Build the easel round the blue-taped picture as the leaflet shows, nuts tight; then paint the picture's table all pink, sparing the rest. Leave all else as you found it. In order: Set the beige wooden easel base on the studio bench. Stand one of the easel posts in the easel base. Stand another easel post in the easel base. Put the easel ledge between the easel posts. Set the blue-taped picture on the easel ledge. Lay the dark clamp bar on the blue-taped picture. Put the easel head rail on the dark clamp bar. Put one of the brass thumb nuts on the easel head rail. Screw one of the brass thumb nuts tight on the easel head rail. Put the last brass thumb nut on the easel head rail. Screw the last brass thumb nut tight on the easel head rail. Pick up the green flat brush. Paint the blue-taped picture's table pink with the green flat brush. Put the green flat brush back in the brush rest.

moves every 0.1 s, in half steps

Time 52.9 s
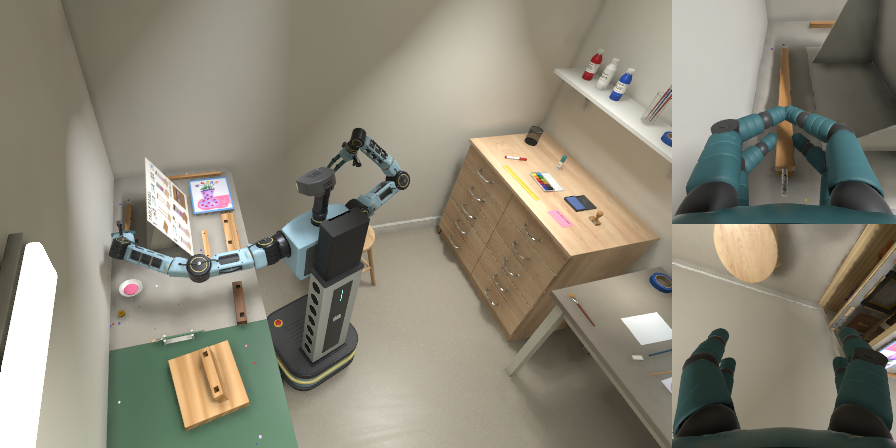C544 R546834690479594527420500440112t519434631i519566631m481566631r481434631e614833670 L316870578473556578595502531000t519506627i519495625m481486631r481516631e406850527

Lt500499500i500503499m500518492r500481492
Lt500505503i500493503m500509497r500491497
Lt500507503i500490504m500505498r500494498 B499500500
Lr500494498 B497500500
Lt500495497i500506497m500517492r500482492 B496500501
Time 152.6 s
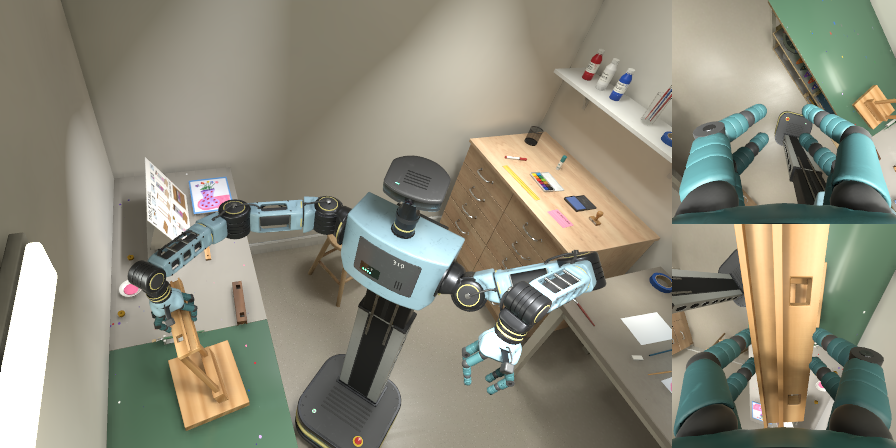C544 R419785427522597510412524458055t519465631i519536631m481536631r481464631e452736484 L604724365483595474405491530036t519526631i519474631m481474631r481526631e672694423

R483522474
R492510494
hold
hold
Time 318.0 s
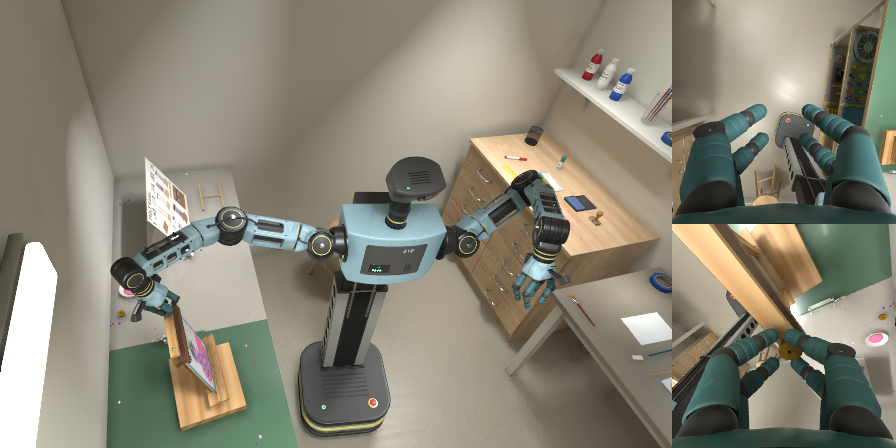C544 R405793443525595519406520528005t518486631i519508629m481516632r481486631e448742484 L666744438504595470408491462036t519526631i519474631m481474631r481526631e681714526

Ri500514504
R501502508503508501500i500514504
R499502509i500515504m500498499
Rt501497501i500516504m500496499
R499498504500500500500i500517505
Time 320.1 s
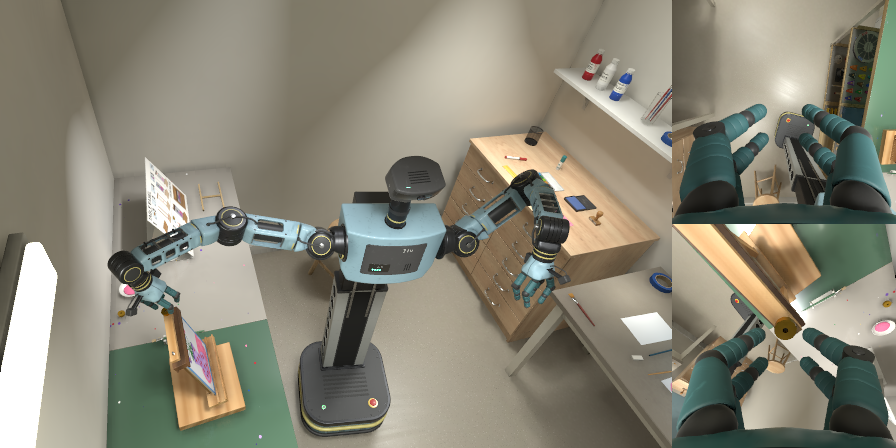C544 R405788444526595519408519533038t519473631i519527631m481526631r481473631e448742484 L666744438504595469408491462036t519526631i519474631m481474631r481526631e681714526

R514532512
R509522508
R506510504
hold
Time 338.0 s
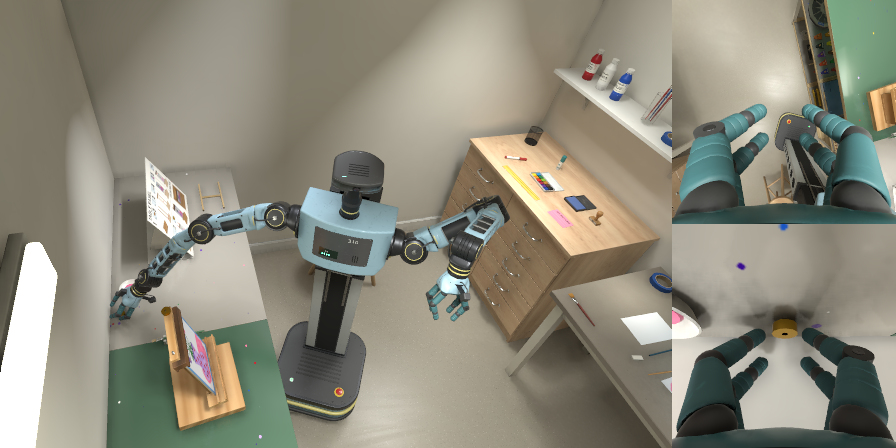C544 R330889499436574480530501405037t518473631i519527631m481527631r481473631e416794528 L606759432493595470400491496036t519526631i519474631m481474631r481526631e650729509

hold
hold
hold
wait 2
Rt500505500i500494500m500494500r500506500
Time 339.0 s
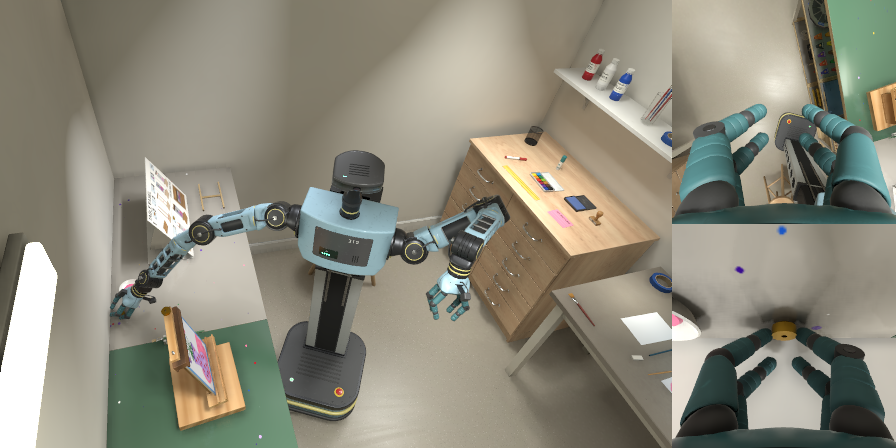C544 R330890499436574481530501405023t518481632i519520632m481517631r481483631e417795528 L606759432493595470400491496036t519526631i519474631m481474631r481526631e650729509

Rt500518492i500471485m500475487r500525487
Rt500527485i500459473m500463475r500537475
Ri500461475m500472481r500528481
Rt500528485i500459474m500474482r500526482
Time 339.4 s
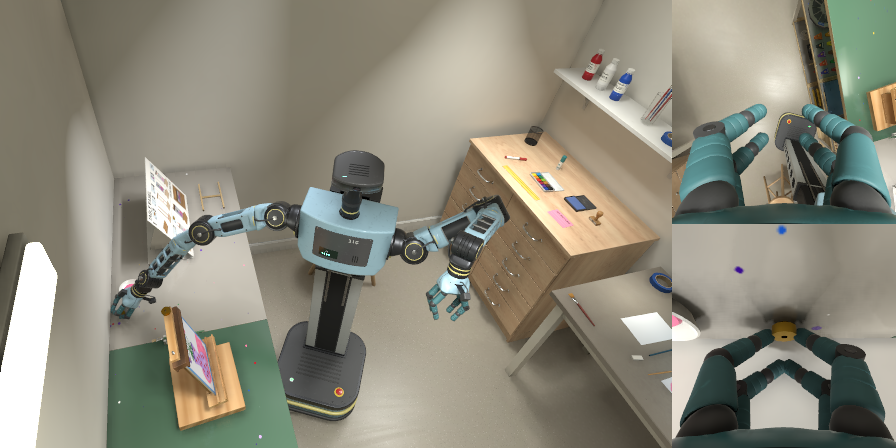C544 R330890499436574481530501405018t518483630i519518630m481505625r481495625e417795528 L606759432493595470400491496036t519526631i519474631m481474631r481526631e650729509

Rt501527487
hold
hold
R513472508
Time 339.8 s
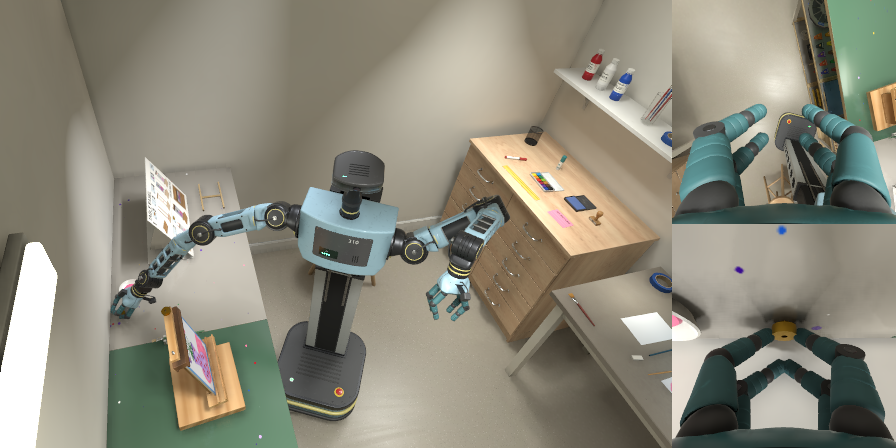C544 R330890499436574481530501405018t519483630i519517630m481505626r481495626e417795528 L606759432493595470400491496036t519526631i519474631m481474631r481526631e650729509

R525442511
R531414511
R535412510
R526440508
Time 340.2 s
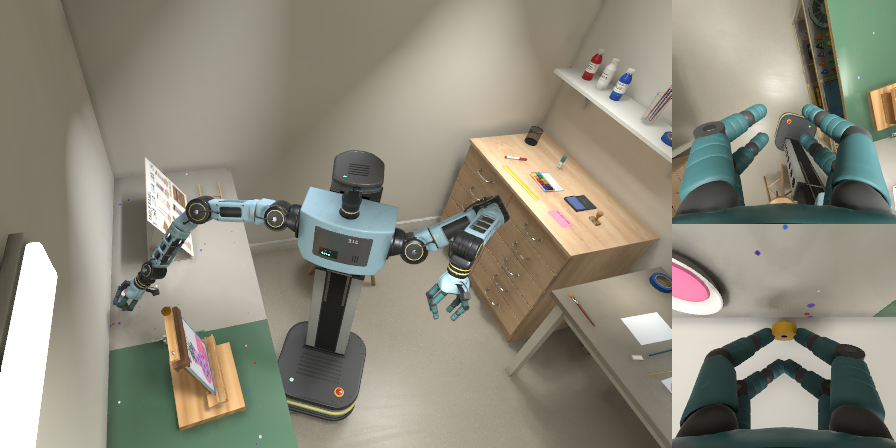C544 R335877501435574481529501404018t519483630i519517630m481505626r481495626e414780538 L606759432493595470400491496036t519526631i519474631m481474631r481526631e650729509

R514470504
hold
hold
hold
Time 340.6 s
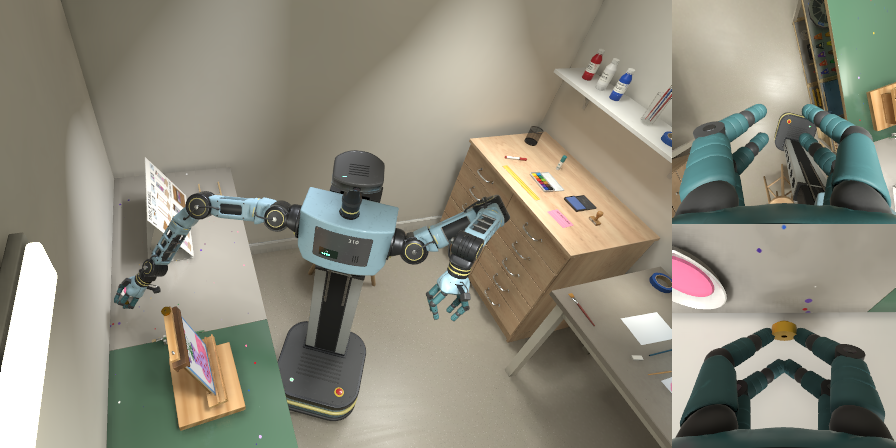C544 R336875501436574481530501405018t519483630i519517630m481505626r481495626e414777540 L606759432493595470400491496036t519526631i519474631m481474631r481526631e650729509

hold
hold
B503503501
B511510504
B522520508
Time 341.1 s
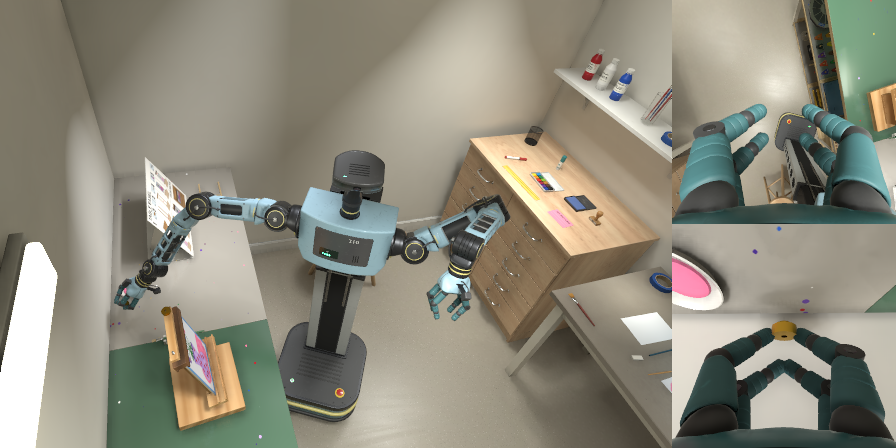C544 R337875499436574480530500405018t519483630i519517630m481505626r481495626e415777537 L607758432493595469400492496036t519526631i519474631m481474631r481526631e652729508

B532530511
B539536513
B541538514
B538535514
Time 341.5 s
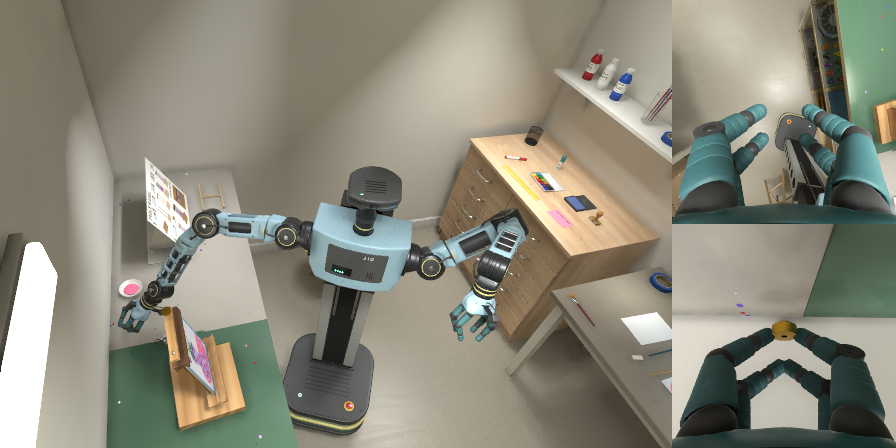C544 R350874472437574478534501406018t519483630i519517630m481505626r481495626e425776515 L623759414494595470401491492036t519526631i519474631m481474631r481526631e664729494

B531529511
B522520508
Rt499527486i501459473
Ri501459473
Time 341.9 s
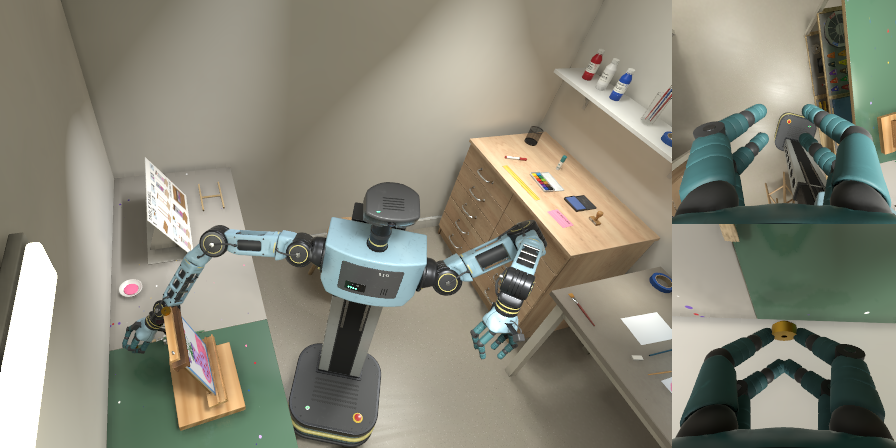C544 R358874455437574477536501407018t519483630i519517630m481505626r481495626e433776500 L633760404495595470401491489036t519526631i519474631m481474631r481526631e671729486

Ri501459473
Ri501459473
Ri501459473
Ri501459473
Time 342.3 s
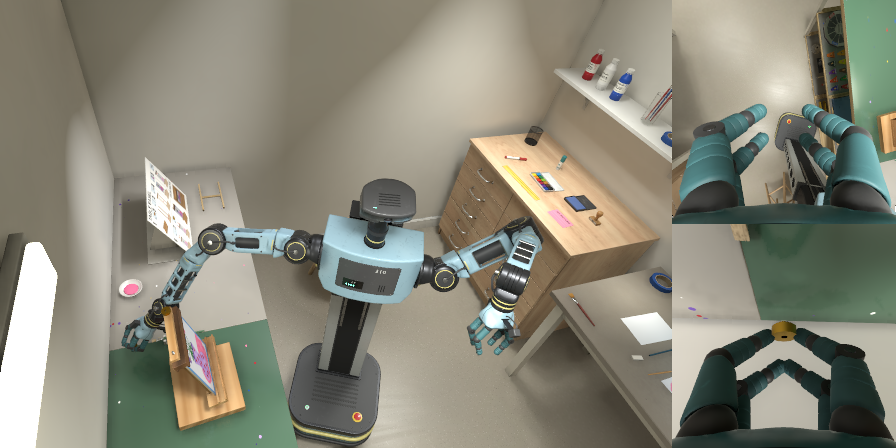C544 R357875457437574476536501407018t518483630i519517630m481505626r481495626e432777501 L631759406495595469401492489036t519526631i519474631m481474631r481526631e671729485

Ri501459473
Ri501459473
Ri501459473
Ri501459473
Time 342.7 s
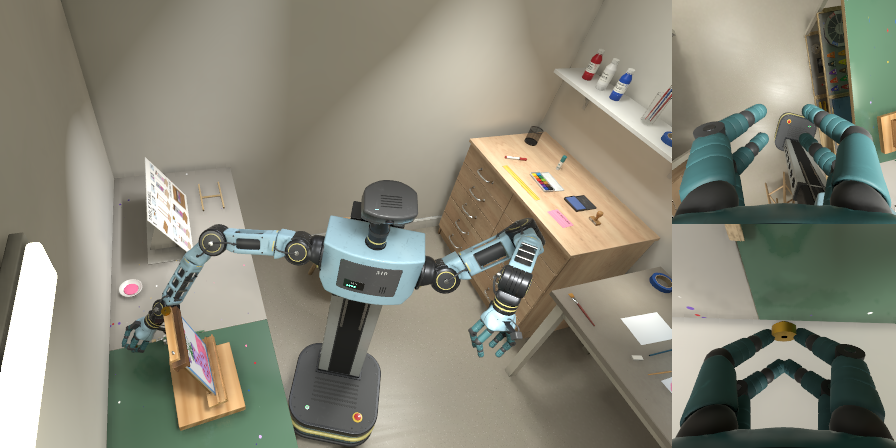C544 R357875456437574476536501407018t518483630i519517630m481505626r481495626e432777500 L631759405495595470401491489036t519526631i519474631m481474631r481526631e671729485

Ri501459473
Ri501459473
R503494501i501459473
R506472506
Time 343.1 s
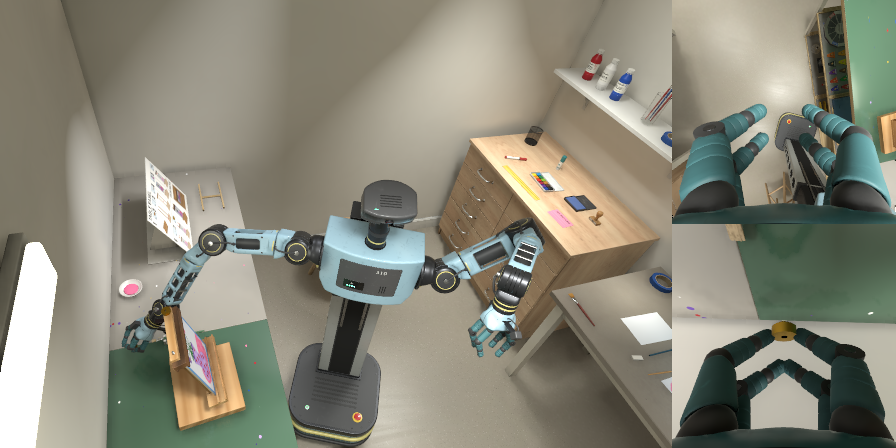C544 R357875456437574477536501407018t518483630i519517630m481505626r481495626e432777500 L631759405495595470401491489036t519526631i519474631m481474631r481526631e671729485

R510442511
R516404518
R523378520
R527362519
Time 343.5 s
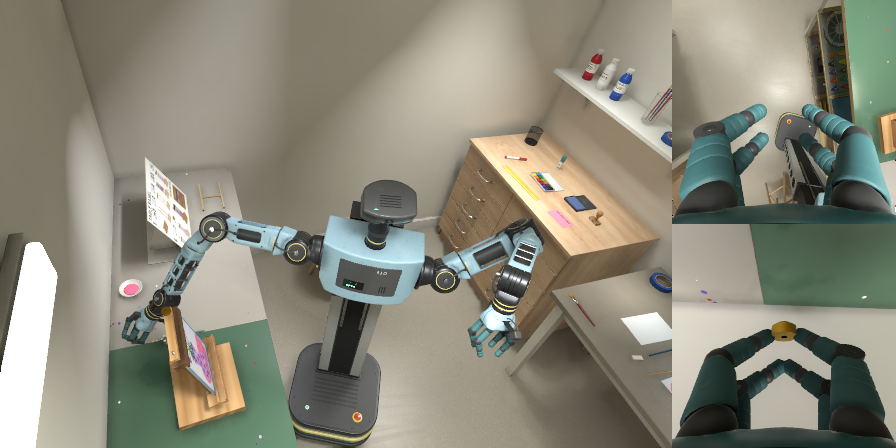C544 R359861459437574477536501407018t518483630i519517630m481505626r481495626e433764507 L631759405495595470401492489036t519526631i519474631m481474631r481526631e671729485

R529358512
R531358505
R532358496
R536360486e553392502
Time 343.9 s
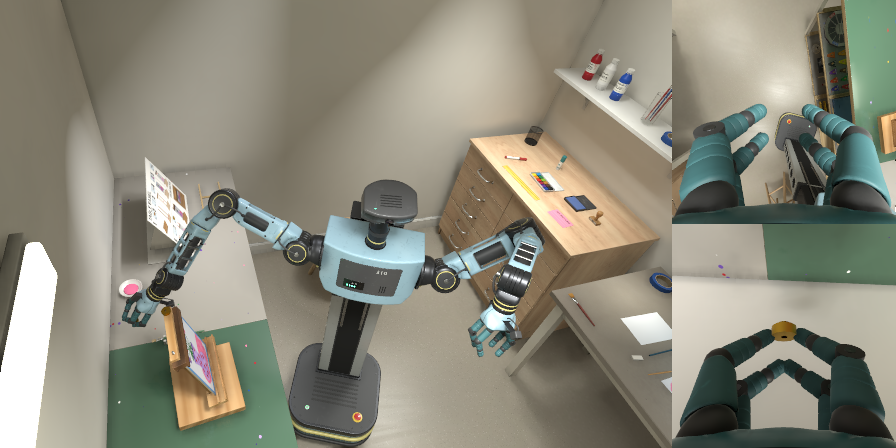C544 R365836460437574477536501407018t518483630i519517630m481505626r481495626e440744513 L631759405495595470401492489036t519526631i519474631m481474631r481526631e671729485

R537362477
R539366466
R542370455e554434504
R548376440501500496500e530480534
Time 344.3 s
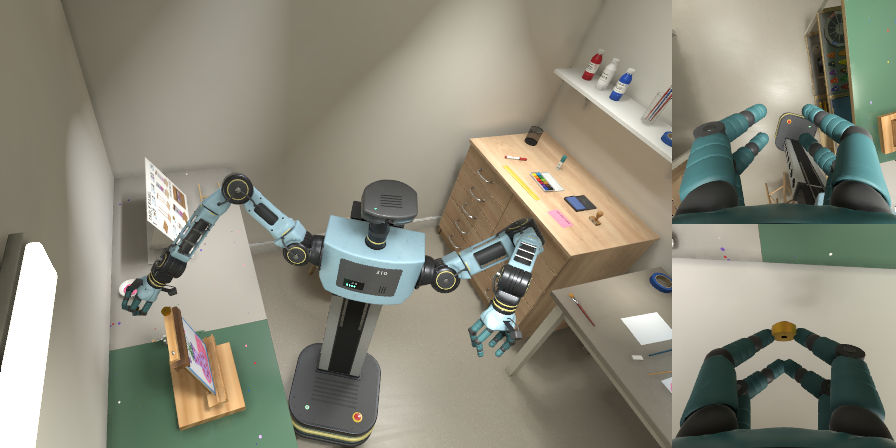C544 R371812455437574477535501407018t518483630i519517630m481505626r481495626e451727512 L631759405495595470401492489036t519526631i519474631m481474631r481526631e671729485

R551384431502498493500e509512546
R554394421503498489500e494516521
R558406412504498486500
R562422400505500484500
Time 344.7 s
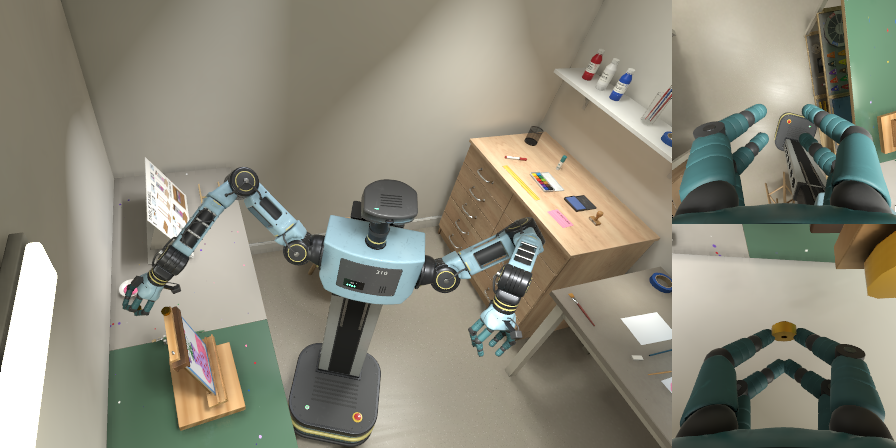C544 R380793441441578478536501407018t518483630i519517630m481505626r481495626e451728516 L631759406495595470401491489036t519526631i519474631m481474631r481526631e671729485

R569438389506500481500
R577454387506500481500e480496420
R584468389506500479500e488492411
R595486398505500482500e499488414
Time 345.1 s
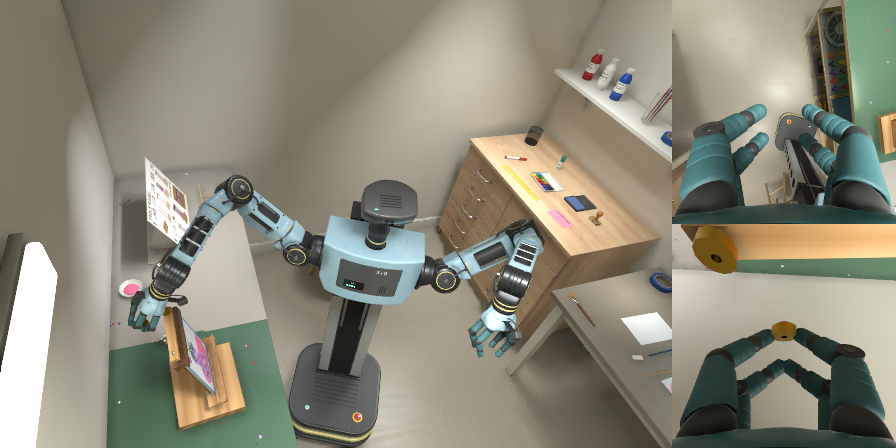C544 R393784421450585482535501406018t518483630i519517630m481505626r481495626e448727502 L631759405495595470401491489036t519526631i519474631m481474631r481526631e671729485

R603502410505498482500e504488421
R595512436502498487500e502496447
R577514460e495506472
R547510483e492510490
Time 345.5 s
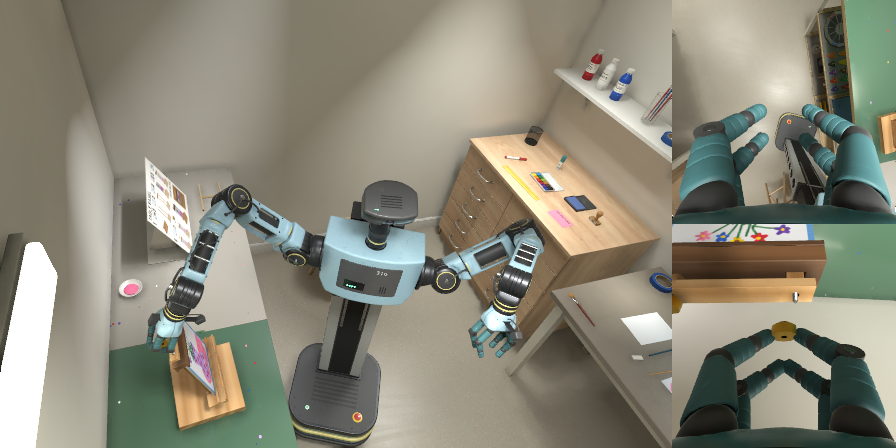C544 R410785408457589485536501407018t518483630i519517630m481505626r481495626e448726491 L632759405495595470401491489036t519526631i519474631m481474631r481526631e671729485

R522504495
hold
hold
hold
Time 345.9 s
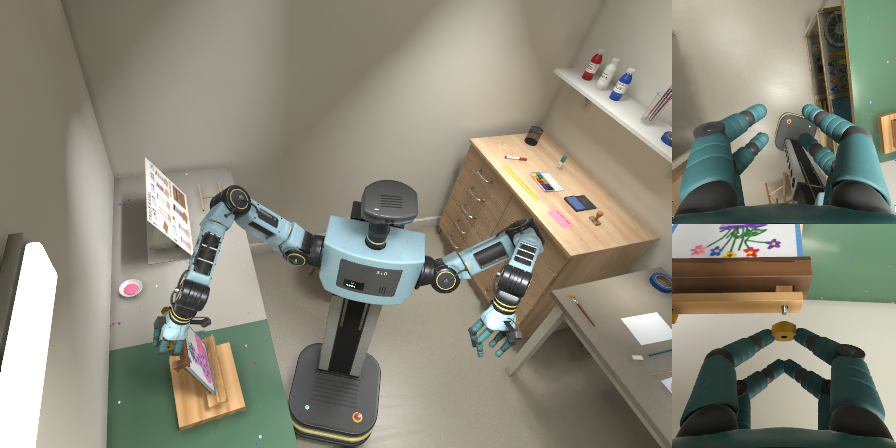C544 R413786407458589484536500407018t518483630i519517630m481505626r481495626e448727491 L631759405495595470401491489036t519526631i519474631m481474631r481526631e671729485

hold
hold
R501498504
hold
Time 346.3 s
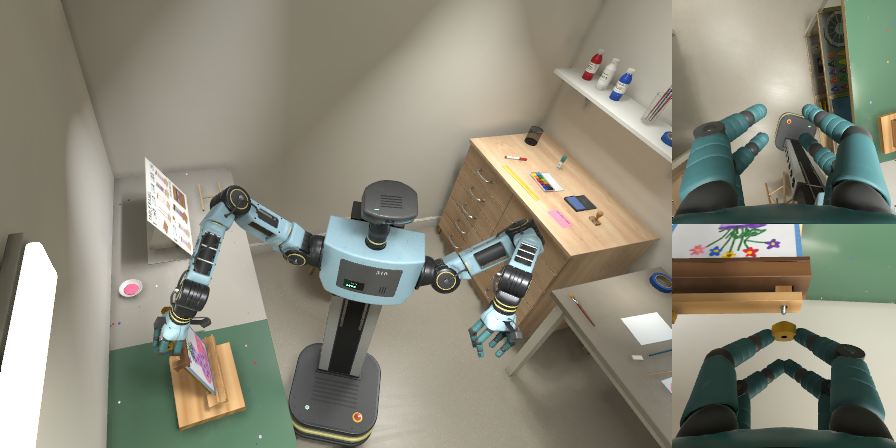C544 R413786407458589484536500407018t518483630i519517630m481505626r481495626e448727491 L632759405495595470401491489036t519526631i519474631m481474631r481526631e671729485

hold
hold
R501510504499500498500
R502518506498500494500
R502518506
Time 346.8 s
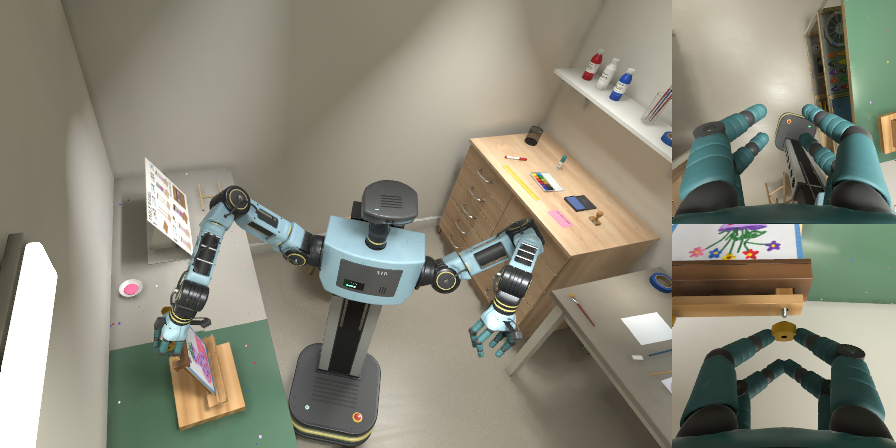C544 R413787407459590483536499407018t518483630i519517630m481505626r481495626e447728492 L632759405495595470401491489036t519526631i519474631m481474631r481526631e671729485

hold
hold
hold
R503498501
hold
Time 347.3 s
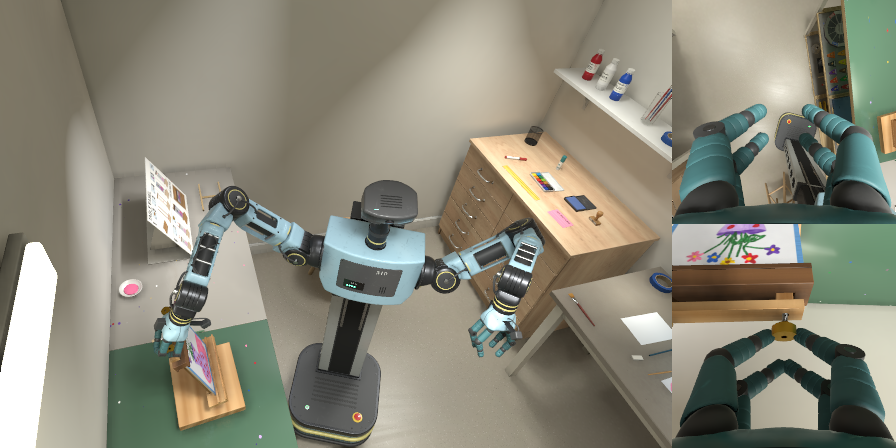C544 R413789408460590483536498407018t518483630i519517630m481505626r481495626e447728492 L632759405495595470401491489036t519526631i519474631m481474631r481526631e671729485

R503500501
R501502504
R503504503
R503506503
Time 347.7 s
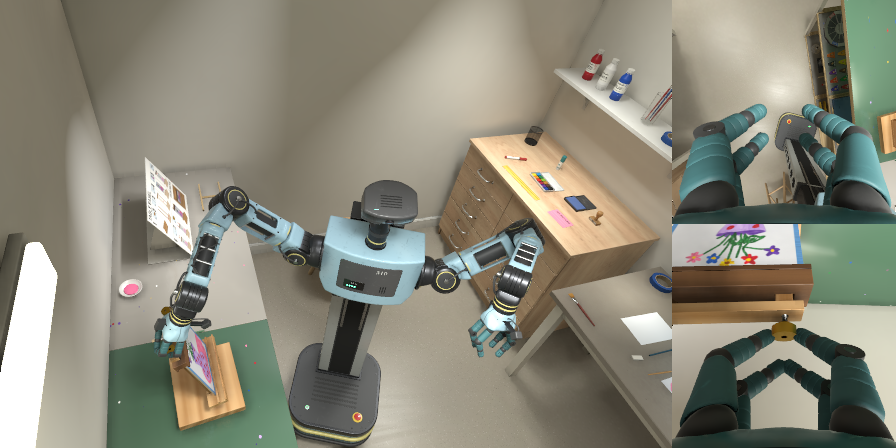C544 R413789408460590483536498407018t518483630i519517630m481505626r481495626e447729492 L631759405495595470401491489036t519526631i519474631m481474631r481526631e671729485

R503506503
R503506503
R503506503
hold
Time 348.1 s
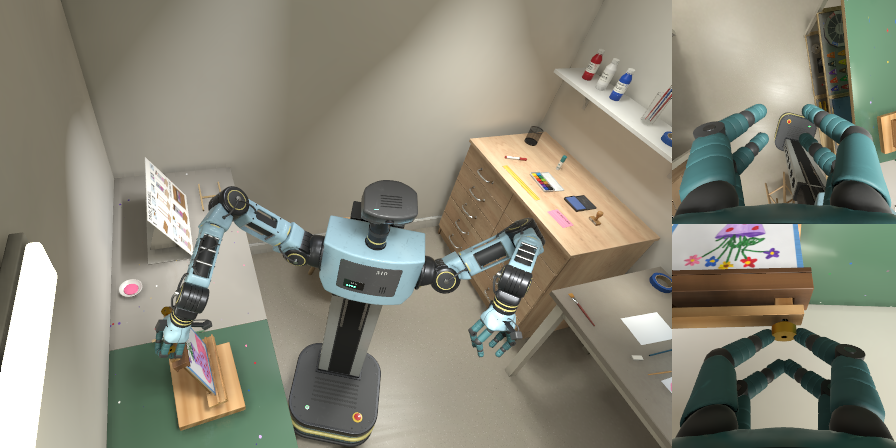C544 R413790408460590483536498407018t518483630i519517630m481505626r481495626e446729492 L632759405495595470401491489036t519526631i519474631m481474631r481526631e671729485

R501502504
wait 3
R501500502t501520491i500467482m500480487r500520487
Rt500507498i500488496m500493497r500507497
Rt500499500i500501500m500501500r500499500
Rt500497500i500503500m500503500r500497500
Rt500495500i500505500m500505500r500495500
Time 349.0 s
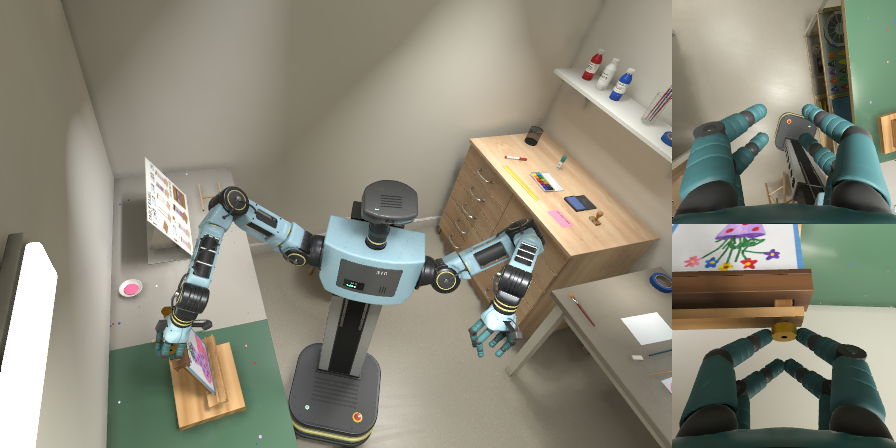C544 R413791408460590483536498407023t518481630i519520631m481507627r481493627e446729492 L632759405495595470401491489036t519526631i519474631m481474631r481526631e671729485

Rt500492501i500507500m500512503r500487503
Rm500514504r500486504
Rt501497500i500503500m500513503r500487503
Rt501500500m500509502r500491502
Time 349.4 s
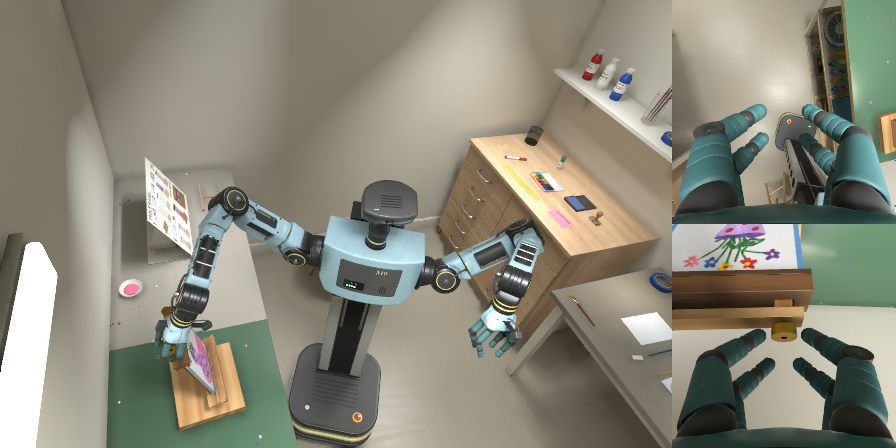C544 R413791408460590483536498407036t518474631i519526631m481520630r481480630e446729492 L631759405495595470401491489036t519526631i519474631m481474631r481526631e671729485

hold
Rm500503501
hold
R501500502502500499500
R503500501505500490500m500501500
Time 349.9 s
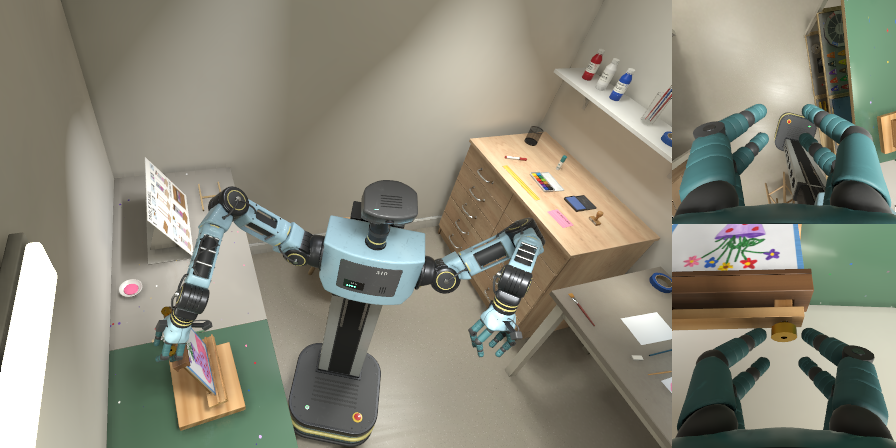C544 R413791408460590483536498407035t519474631i519526631m481525631r481475631e446729492 L632759405495595470401491489036t519526631i519474631m481474631r481526631e671729485

R502500499512500477500
R498500501515500468500r500499500
R496504499515500463500
R494506500515500462500
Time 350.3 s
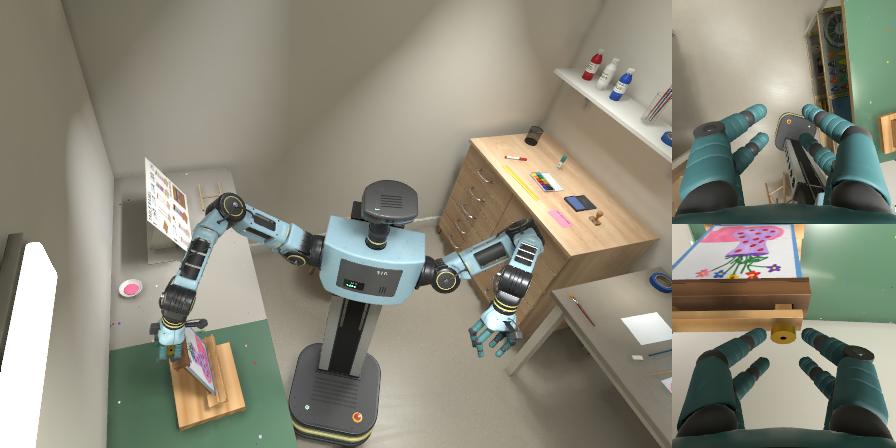C544 R413792407476597491536500407035t519474631i519526631m481525631r481475631e444732487 L632759405495595470401491489036t519526631i519474631m481474631r481526631e671729485

R494504500515500462500
R496504499515500462500
R496506501515500462500
R498506501513500462500
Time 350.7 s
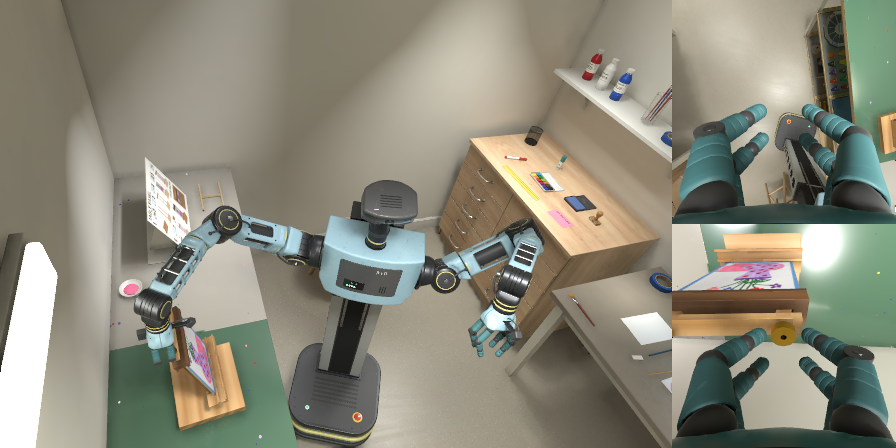C544 R413793407500600500536500407035t519474631i519526631m481525631r481475631e443737477 L631759405495595470401491489036t519526631i519474631m481474631r481526631e671729486

R497506499512492465500
R503504495500452473500
R510504491483408480500
R515500489470378485500
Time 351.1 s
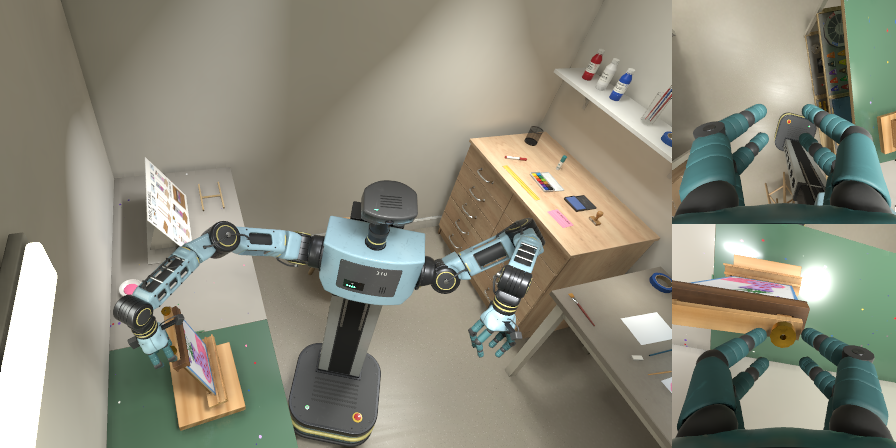C544 R413794406518598505558493419035t519474631i519526631m481525631r481475631e443742469 L631759405495595470401491489036t519526631i519474631m481474631r481526631e671729486

R518498490467368488500
R520494496465366488500e494510502
R522494497465366488500
R521494501464366486500
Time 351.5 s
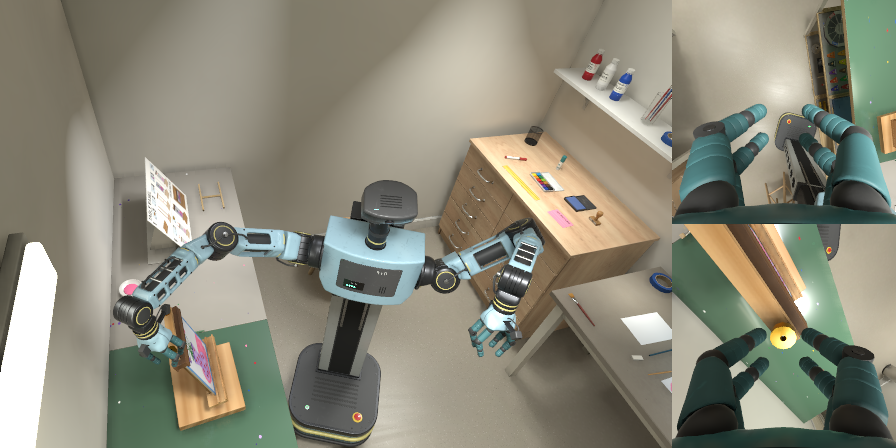C544 R417793404524597501597476490035t519474631i519526631m481525631r481475631e442744470 L631759405495595470401491489036t519526631i519474631m481474631r481526631e671729485

R521494506466366486500
R518494511466366486500
R517494513467372488500
R513494513474404492500
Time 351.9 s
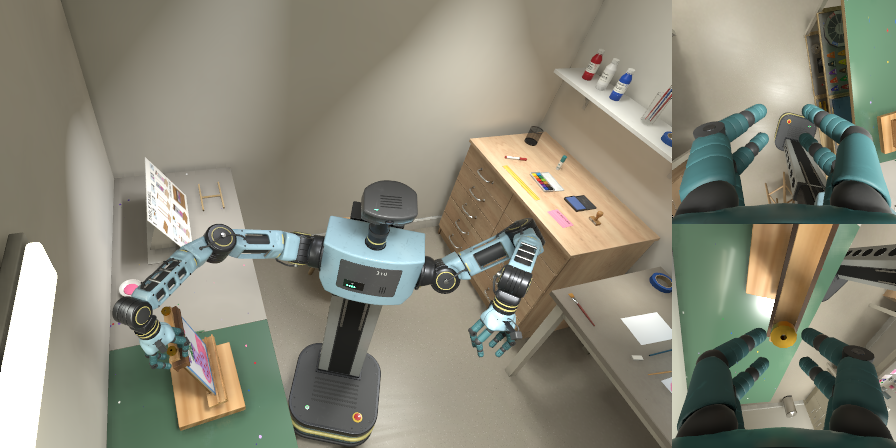C544 R420792405531595504569475568035t519474631i519526631m481525631r481474631e441747470 L631759405495595470401491489036t519526631i519474631m481474631r481526631e671729486

R509496510484440495500
R506498506491464497500e496512499
R509500501495472497500e490538495
R506500504495478497500e482558497
